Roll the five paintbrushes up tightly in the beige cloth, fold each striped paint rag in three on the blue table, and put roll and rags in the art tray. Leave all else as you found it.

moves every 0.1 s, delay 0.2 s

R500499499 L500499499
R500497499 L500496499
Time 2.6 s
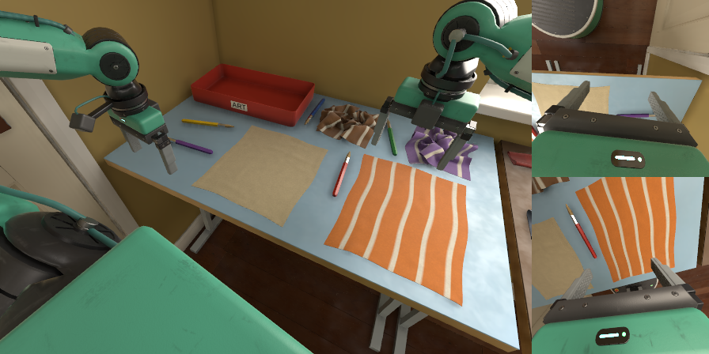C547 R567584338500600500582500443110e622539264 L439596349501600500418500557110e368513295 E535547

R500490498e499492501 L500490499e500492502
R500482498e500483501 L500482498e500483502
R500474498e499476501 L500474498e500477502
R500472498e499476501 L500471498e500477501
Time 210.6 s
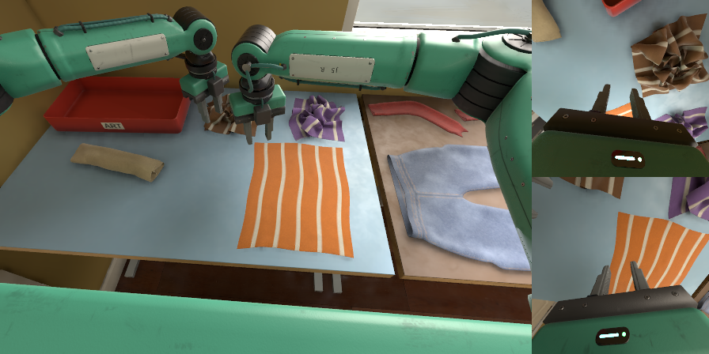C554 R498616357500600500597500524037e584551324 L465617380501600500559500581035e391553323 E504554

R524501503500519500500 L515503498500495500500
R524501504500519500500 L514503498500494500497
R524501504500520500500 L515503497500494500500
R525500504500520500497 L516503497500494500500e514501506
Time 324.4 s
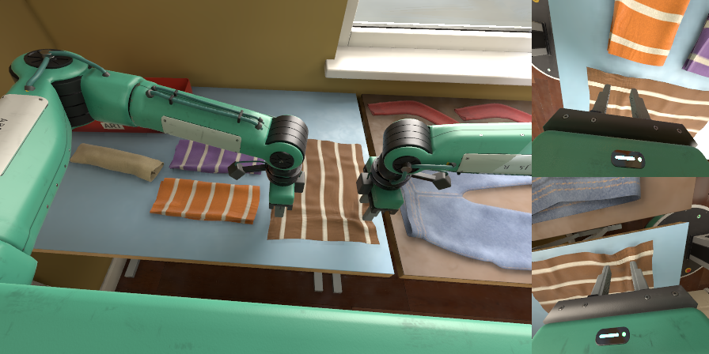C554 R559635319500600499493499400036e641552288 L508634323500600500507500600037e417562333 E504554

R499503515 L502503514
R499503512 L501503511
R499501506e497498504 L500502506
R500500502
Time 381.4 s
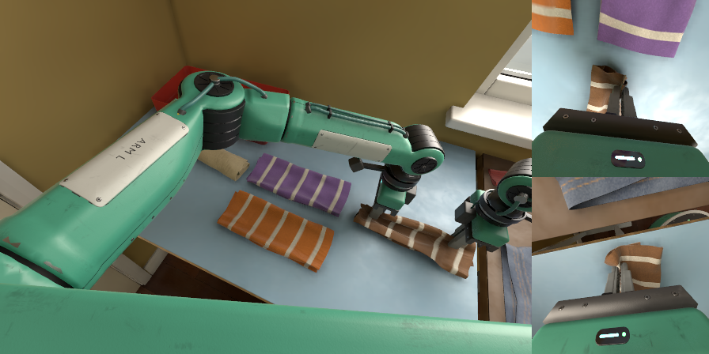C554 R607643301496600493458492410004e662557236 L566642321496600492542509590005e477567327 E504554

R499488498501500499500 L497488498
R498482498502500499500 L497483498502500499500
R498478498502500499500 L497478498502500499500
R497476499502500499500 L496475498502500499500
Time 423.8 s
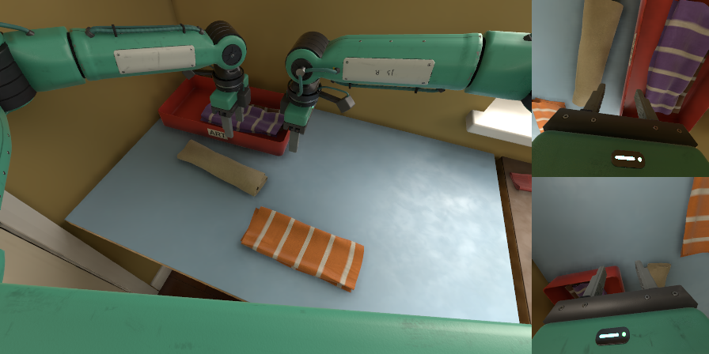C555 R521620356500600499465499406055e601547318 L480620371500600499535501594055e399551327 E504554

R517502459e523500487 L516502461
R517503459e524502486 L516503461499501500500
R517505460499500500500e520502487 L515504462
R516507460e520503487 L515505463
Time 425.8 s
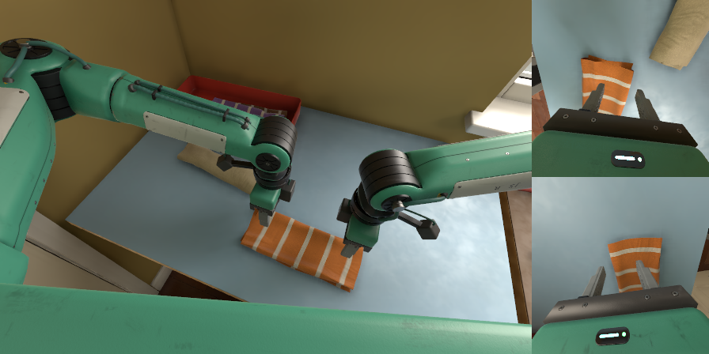C554 R545633299499600497463497407058e634553297 L502632317499600497537503593058e413558332 E504554

R498499500
hold
hold
hold
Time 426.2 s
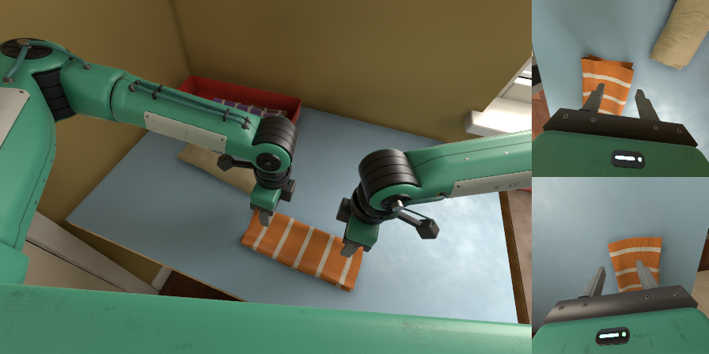C554 R544633299499600497463497407058e634553297 L502632317499600497537503593058e413558332 E504554

R500508499 L499508499
R500516499 L499516500
R499520498 L500520500
R499519499 L500518500
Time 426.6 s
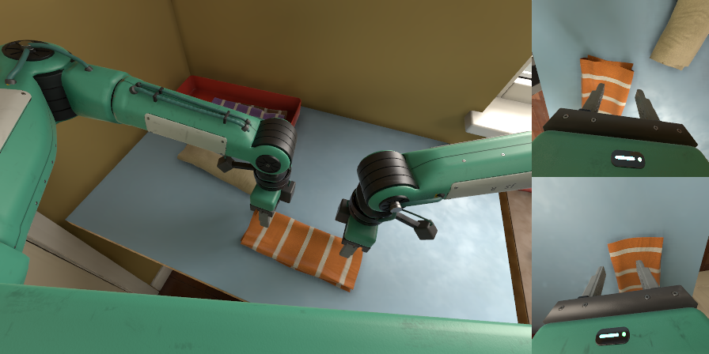C554 R544636299499600497463497407058e633554298 L502634317499600497537503593058e413559332 E504554

R499514499 L500514499
R499508499 L500509499
R499504499 L500505499500501500500
R500504499 L499505499
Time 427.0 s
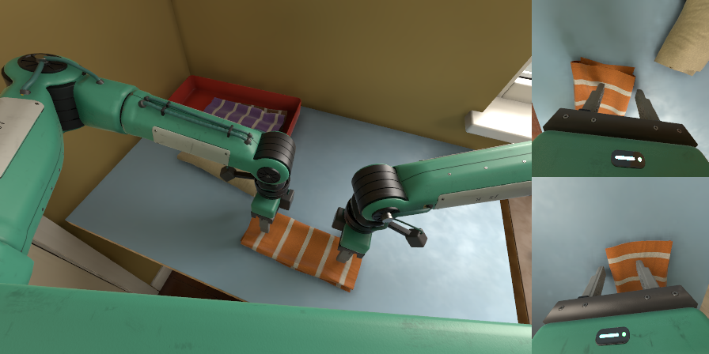C554 R544643299499600497463497407058e632559298 L503641317499600497537503593058e414564332 E504554

L499503499500500500500
hold
hold
R499502498500500500495 L499501498500500500494e501497501
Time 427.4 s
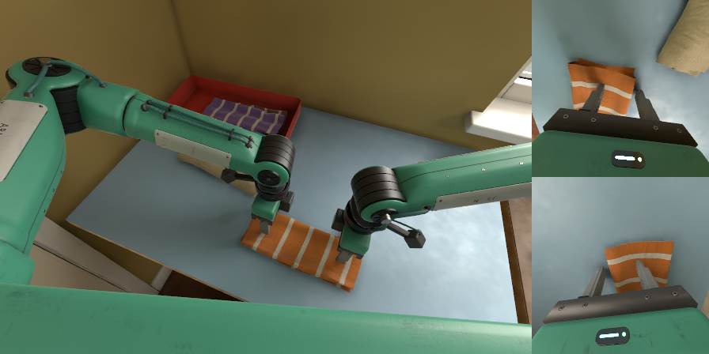C554 R544644299499600497463497407058e633560298 L503643317499600497537503593058e414565332 E504554

R499502497e497500503 L498501497e501497500
R499502496500500500494 L498501497500500500495
R498502496 L498501497
R498502496500500500494 L498501496500500500494
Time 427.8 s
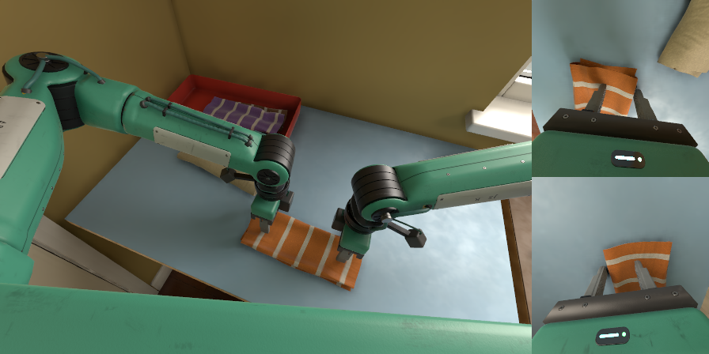C554 R544643298498600496463496407047e632559299 L502643316499600497537504593048e414564332 E504554

R498502496 L498501496
R498502496500500500494 L498501496500500500494
R498502495 L498501496499500501500
R499502496500500500495 L498501496499500501494
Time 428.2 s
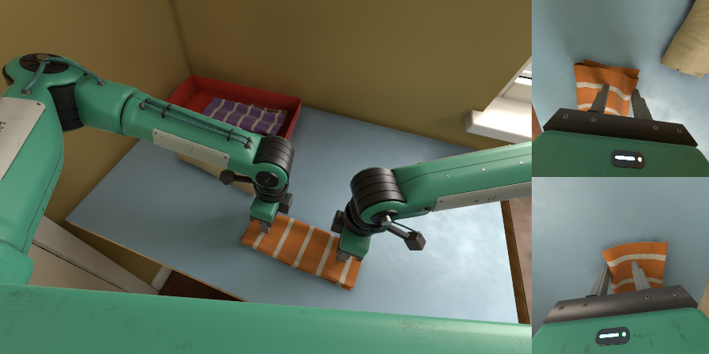C554 R543643297498600495463495407035e632559299 L502642315499600496537504593036e414564332 E504554

R499502496 L498501496
R499502496499500500494 L498501496500500500494
R498502495 L498501496499500500500
R498502495499500500495 L498501496499500500495
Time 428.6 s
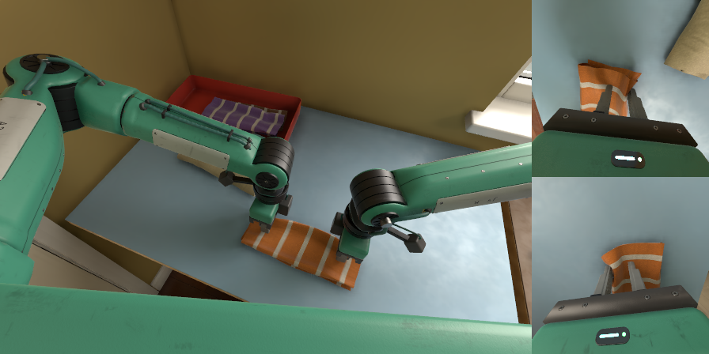C554 R543643296498600495464495407024e632560299 L501642314498600495537506593024e414564332 E504554

R498502495499500500500 L498501496499500501500
R499502496498501501494 L498501496499500501495
R499502496 L498501496498500501500
R499502495499500500495 L498501496499500500495
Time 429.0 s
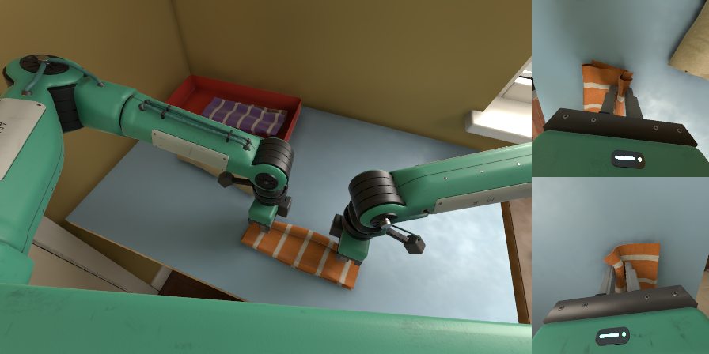C554 R542643295498600493464493407015e631560299 L501642313497600493537507593015e414564332 E504554

R498502495 L498501496
R498502495500500500497 L498501496500500500497
R499502495 L498501496
R500502496500500500497 L498501497500500500497
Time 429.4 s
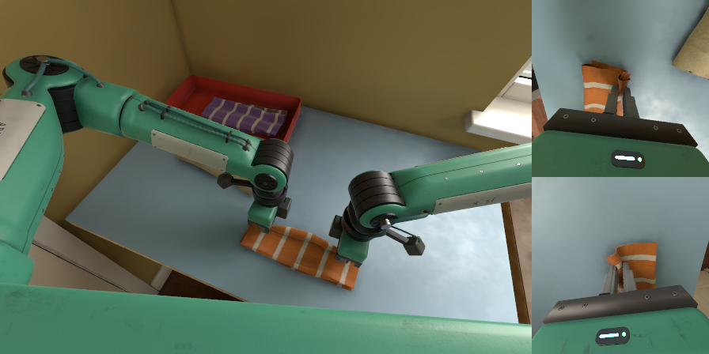C554 R542643293497600492463492407008e631560299 L500642311497600492537508593008e414564332 E504554

hold
hold
hold
R500502498500500500497
hold
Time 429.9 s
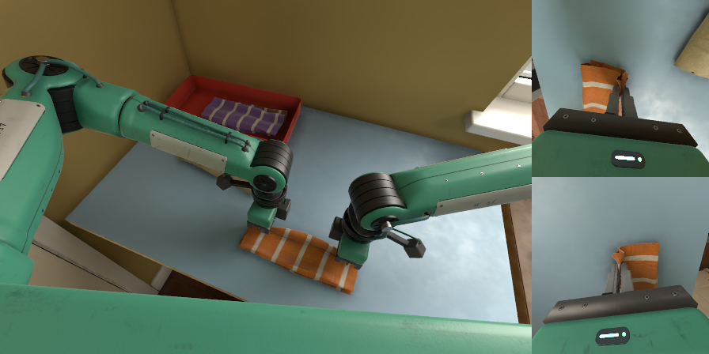C554 R542643293497600492463492407004e631561299 L500642311497600492537508593006e413564332 E504554

hold
R500502499500500500504
L499500499
R499498498 L498497498
R499494498 L498493498501501500500
R499490497501501499500 L499488497
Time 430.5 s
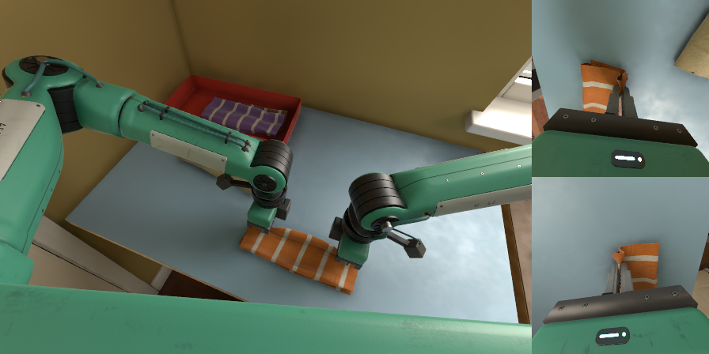C554 R542643293497600492463492407004e631561299 L500642311497600492537509593006e413564332 E504554

R499486497502501499500 L499485497502501500500
R498484497502501499500 L499484497502501499500
R499483498 L499483497
R499482499501501499500e499487502 L499482498501500499500
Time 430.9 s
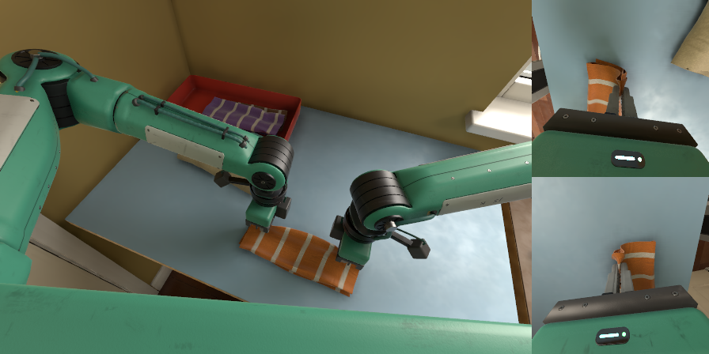C554 R541639292497600494462493408004e631559299 L500637310497600494538507592006e413562332 E504554

R499482499e499486501 L499481498502500500500e498493500
R499482499501500499500e499487501 L499482498e499487501
R500483499501500499500e502490499 L500483499
R500483500e500489499 L500483500
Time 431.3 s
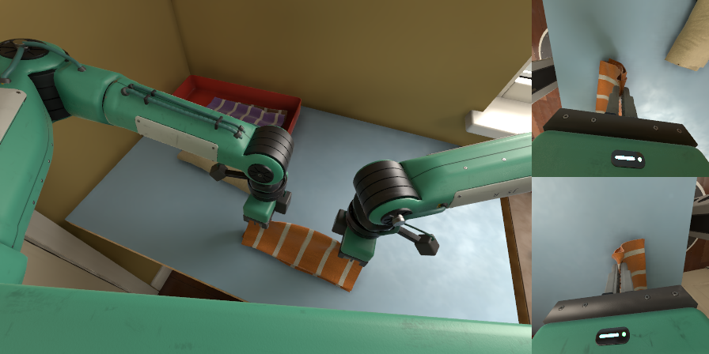C554 R541630292499600495461495408004e631552300 L500629309498600496538505592006e412556332 E504554

R500486499 L500485499501500499500
R500487500 L499486500
R500490500501500500500 L499489500
R500494499 L500494499
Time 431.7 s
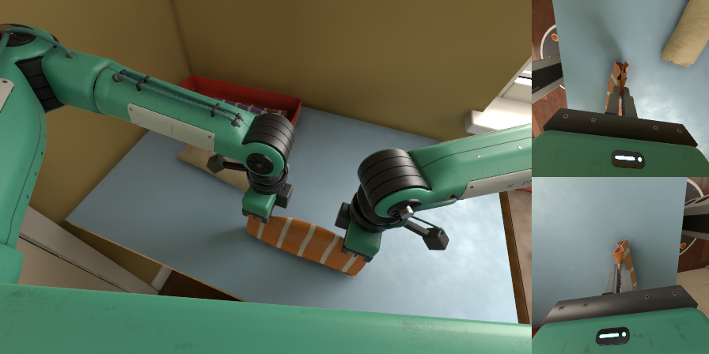C554 R541625292499600496461496408004e632549299 L500623309499600497538503592006e411552332 E504554

hold
R499499500
hold
hold
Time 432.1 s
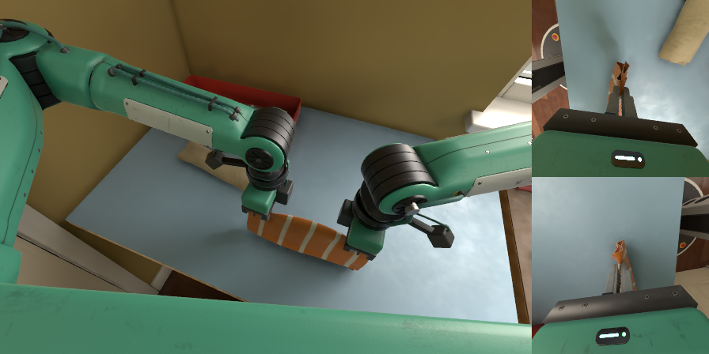C554 R541623292499600497461496408004e632548299 L500622309499600497538504592006e411552332 E504554

L499499499
L498500499
L498500500
hold
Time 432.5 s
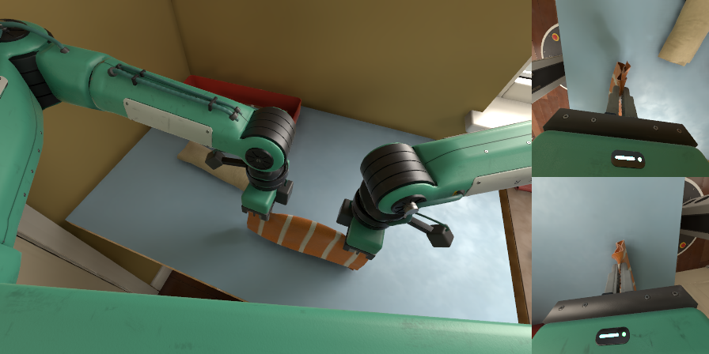C554 R541623292499600497461496408004e632548299 L500622309499600497538504592006e411552332 E504554

hold
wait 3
R496494507 L495494507
R492488516 L491489516
R488485522 L488485522
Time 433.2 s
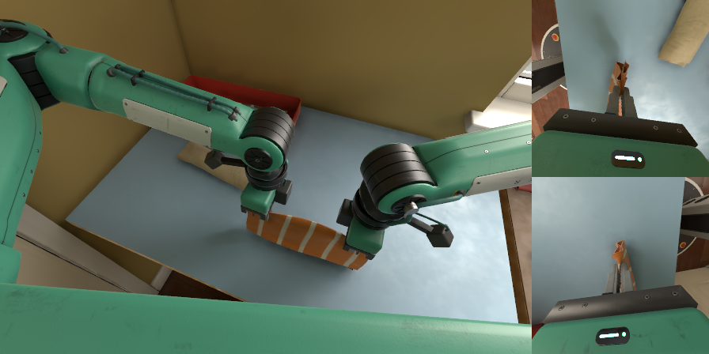C554 R541623292499600497461496408004e632548299 L499622309499600497538504592006e411552332 E504554

R487486523500499500500 L488486523
R487487524 L487487524
R487489525e485491510 L486490525
R485492527 L484492526500499500500
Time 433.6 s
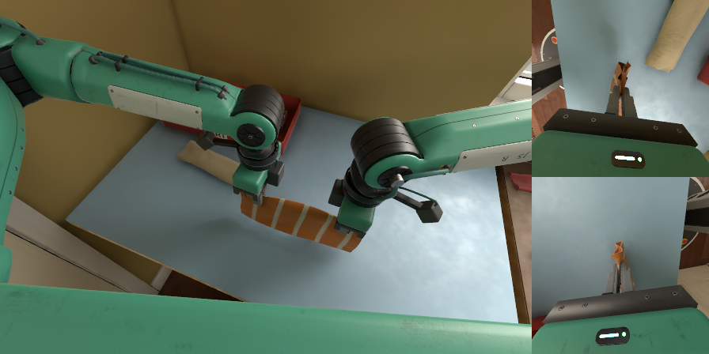C554 R537618300499600496462496408004e628545302 L496617317499600497538504592006e405549330 E504554

R483494528 L482494527
R481495529500499500500 L481495528
R480496529 L480495528500499501500
R479496530500499500500 L479496529e486497493
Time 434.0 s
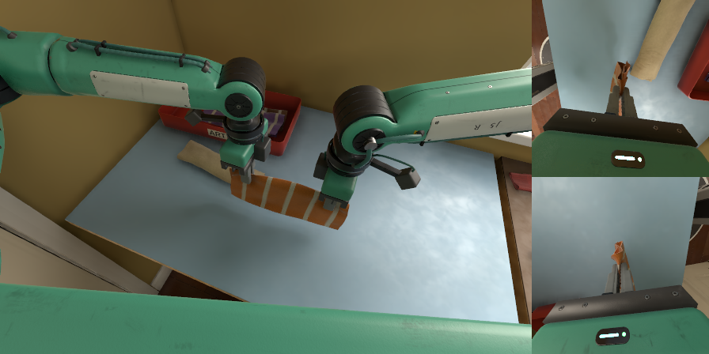C554 R531615312499600496462496407004e622542306 L489613329499600496538504593006e397548327 E504554

R479496530 L478496530500499501500e486498493
R478496531500499501500 L477497530e487498493
R477497531 L477497530500499500500
R477497531499499501500 L477497530500498500500
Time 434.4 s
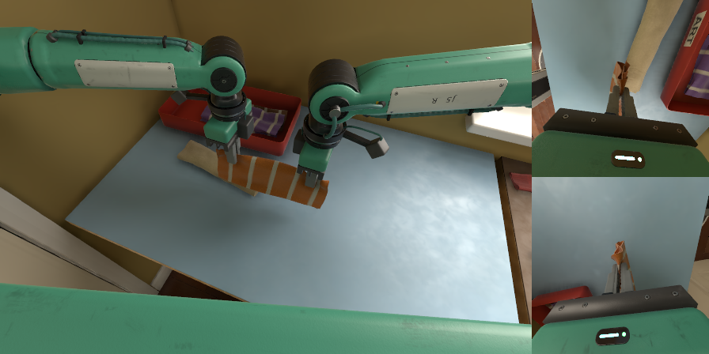C554 R523613325499600495464495407004e613542312 L480612341498600496537505593006e391547323 E504554

R478497531 L478498530499499501500
R478498531500499500500 L478499530499499501500
R478499531500499500500e471502512 L478499529
R477500530499499501500e471503511 L477500529500499501500
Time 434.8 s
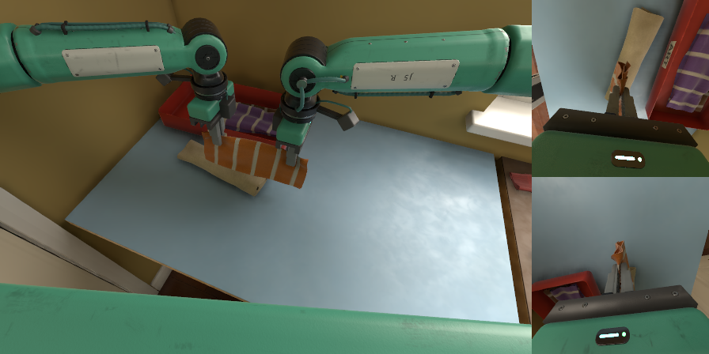C554 R513612338498600494465493407004e603543318 L471611354498600494535506593006e387547321 E504554

R477501529 L477501529499499501500
R477503529499499501500 L477503528
R478504528 L477504527499500501500
R480505526499500501500 L479505526499500501500
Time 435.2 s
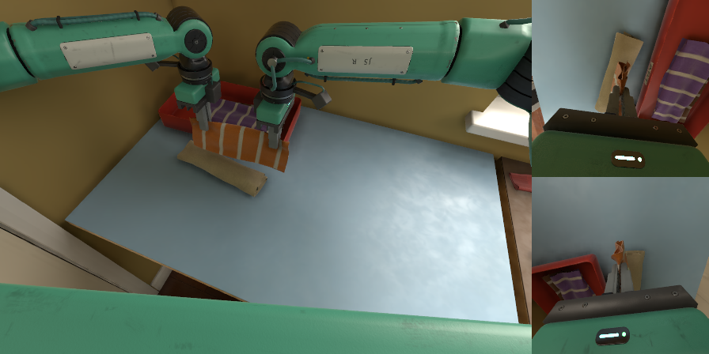C554 R504613351497600492466492406004e590545322 L461612366497600492534508594006e385548320 E504554

R482506525499500501500 L482506525498499501500
R487508523498500502500 L487508523498499501500e514503509
R491510521498500502500 L492510521498500502500
R495514518497500502500 L496513518497500502500
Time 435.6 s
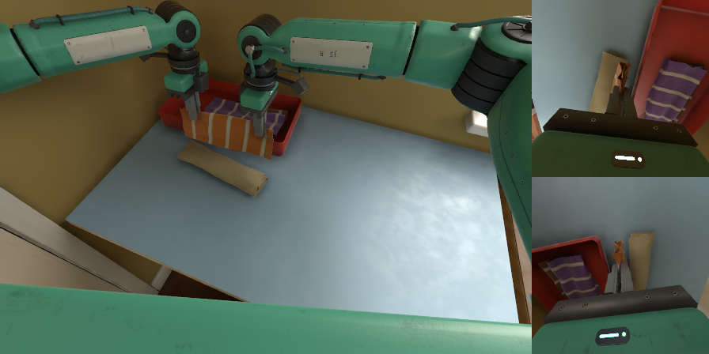C554 R496616363497599489467489406004e579548325 L453614378496599490533511594006e386550320 E504554

R498516517496500502500 L498517516496500502500
R501514514496500502500 L501514515496500502500
R504509513497500501500 L504507513
R506506512 L506503512499500501500
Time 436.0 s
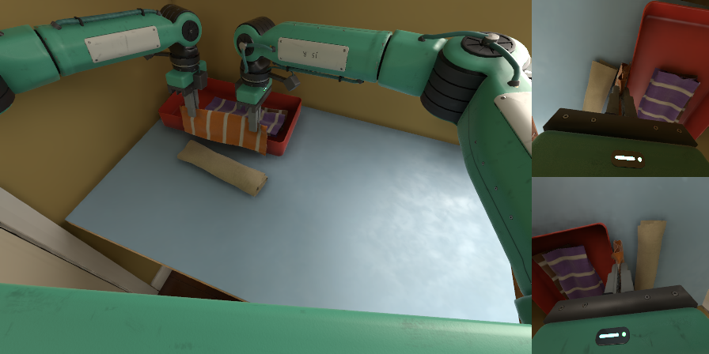C554 R493622372494598483467482407004e570555326 L450621387494598484533517593006e395553325 E504554

R507505513499500501500 L506503513499500501500
R507505514 L507505514
R507505515 L508506515
R507506515 L507506515
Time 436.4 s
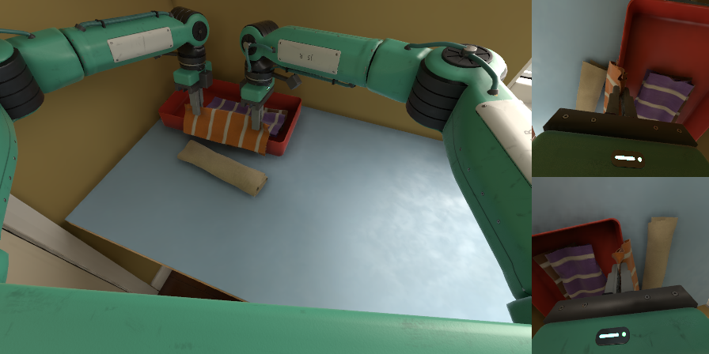C554 R494625377493598481467480408004e568557327 L451623392493598481533520592006e400555328 E504554

R507506515 L507506514
R507507515502500500500 L507506515501500500500
R507507515503500499500 L508507515502500499500
R508507515504500499500 L508508515504500499500e522504506
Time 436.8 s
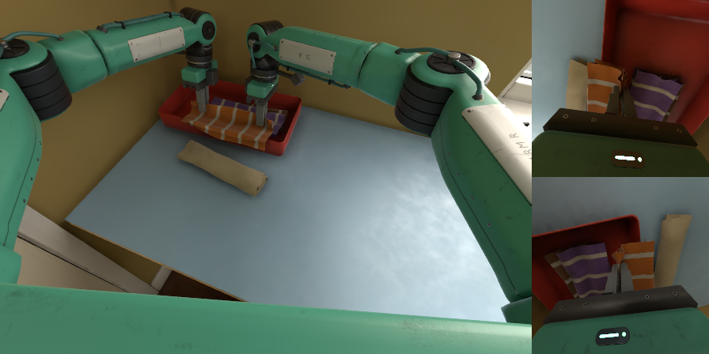C555 R497628384492598480467479408004e563560326 L454626398492598481533521592006e409557330 E504554

R507507515504500498500 L507508515505500499500e520505505
R507507515505500498500 L507506515505500498500e518508504
R507507515506500498500 L507508514506500497500e515509504
R508508514506500498500 L507508515507500498500
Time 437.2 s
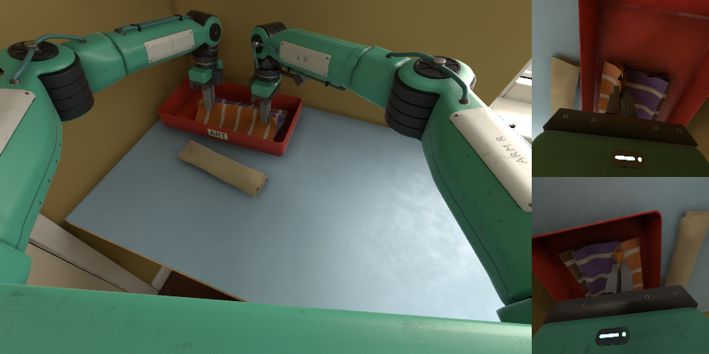C555 R500632390494599485467484407004e560562326 L457630405494599485533516593006e416559332 E504554

R507507513506500498500 L507507514506500498500
R506508512506500498500 L506508512505500498500
R506507513506500498500 L505507512505500498500
R506508511505500498500 L506507510505500498500
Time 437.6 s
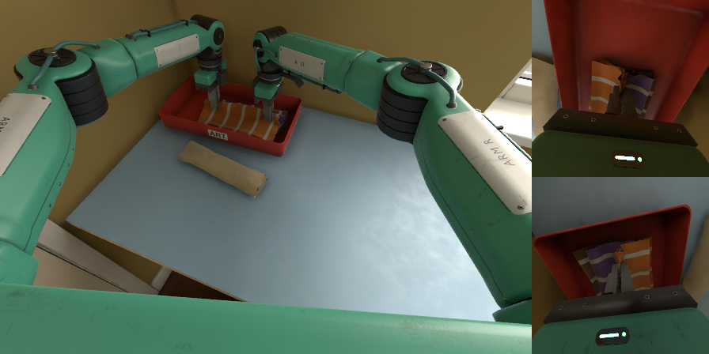C555 R502636397497600492467492406004e557563326 L460634412497600493533508594006e420562333 E504554

R505507509504500498500 L505507509505500499500
R503504504 L503504505
L501501501
R502499499
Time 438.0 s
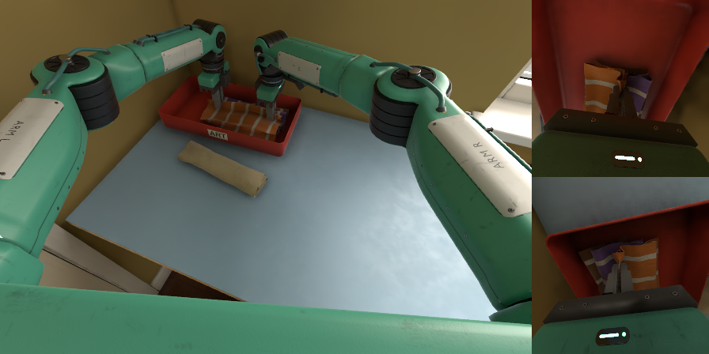C555 R504640402500600499466499406004e554565326 L462637417500600499533501594006e424565333 E504554

hold
hold
hold
hold
